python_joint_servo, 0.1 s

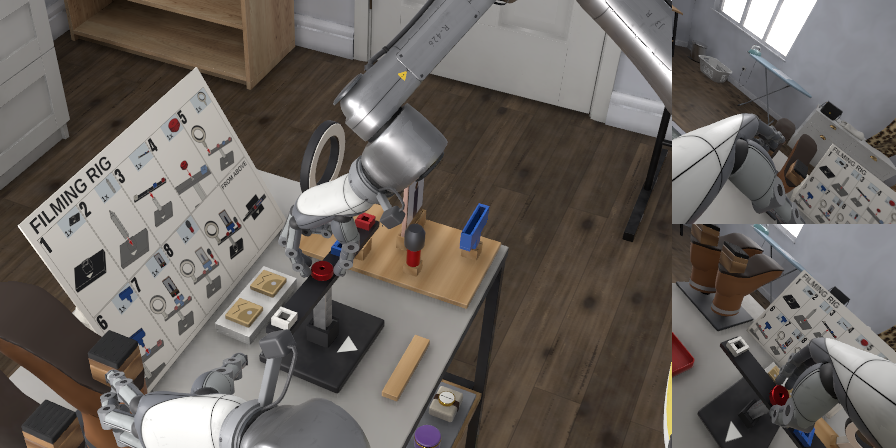R joints 128 40 -118 100 -91 45 -102, 604 -17 159, 0 -1 -100, 99 16 -1, 30, tips 15 27 134, 26 72 135, 7 75 135, -10 43 71. L joints 23 84 5 104 -91 51 -97, 617 348 331, 45 -78 -43, -83 -54 12, 104, tips 9 10 133, 25 -112 135, 6 -113 135, -11 -113 131. Torso joints 526. Base. Camera 249 893 1072, 26 -71 -65, -94 -34 0
right.servo_j([2.234, 0.698, -2.054, 1.739, -1.582, 0.788, -1.781])
right.gripper.move(0.030)
right.move_thumb(0.015, 0.027, 0.134)
right.move_index(0.026, 0.072, 0.135)
right.move_middle(0.007, 0.075, 0.135)
right.move_ring(-0.010, 0.043, 0.071)
left.servo_j([0.400, 1.466, 0.082, 1.808, -1.581, 0.892, -1.686])
left.gripper.move(0.104)
left.move_thumb(0.009, 0.010, 0.133)
left.move_index(0.025, -0.112, 0.135)
left.move_middle(0.006, -0.113, 0.135)
left.move_ring(-0.011, -0.113, 0.131)
torso.move(0.526)
base.move(0.000, 0.000, 0.000)

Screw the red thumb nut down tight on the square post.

right.servo_j([2.101, 0.821, -1.964, 1.729, -1.486, 0.632, -2.328])
right.gripper.move(0.023)
right.move_thumb(0.016, 0.031, 0.134)
right.move_index(0.026, 0.070, 0.136)
right.move_middle(0.007, 0.070, 0.135)
left.servo_j([0.399, 1.466, 0.082, 1.807, -1.581, 0.891, -1.687])
